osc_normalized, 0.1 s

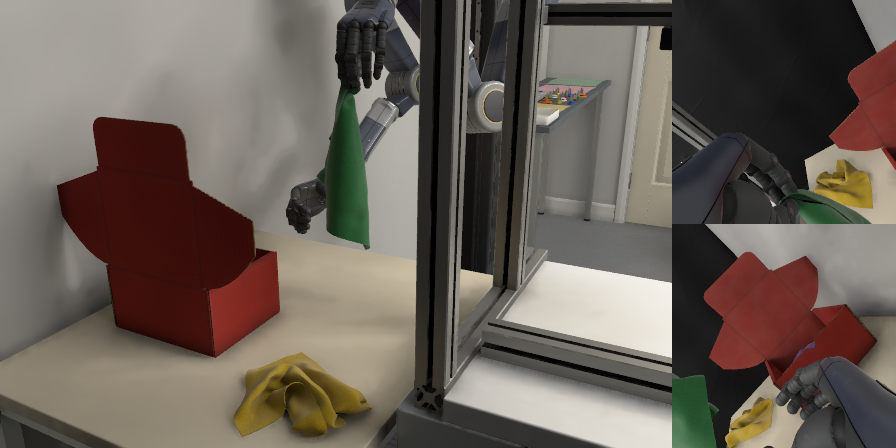R 434 -87 141, 66 74 -12, 75 -67 0, 41, tips 15 19 124, 21 75 126, 4 75 126, -13 75 122, -28 78 109. L 522 35 399, 26 5 -97, -95 -17 -26, 0, tips 15 -41 123, 21 -56 125, 4 -56 125, -13 -52 122, -27 -54 110. Base. Camera 1452 559 549, -81 -49 -34, -51 86 -3

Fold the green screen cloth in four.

[0.006, 0.001, -0.004, 0.014, -0.012, -0.002, 0.16, 0.000, 0.000, 0.000, 0.000, 0.000, 0.000, 0.000, 0.000, 0.000, 0.000, 0.000, 0.000, 0.000, 0.000, 0.000, 0.003, 0.002, 0.000, 0.013, 0.001, 0.047, 1.00, 0.000, 0.000, 0.000, 0.000, 0.000, 0.000, 0.000, 0.000, 0.000, 0.000, 0.000, 0.000, 0.000, 0.000, 0.000, 0.000, 0.000, 0.000]
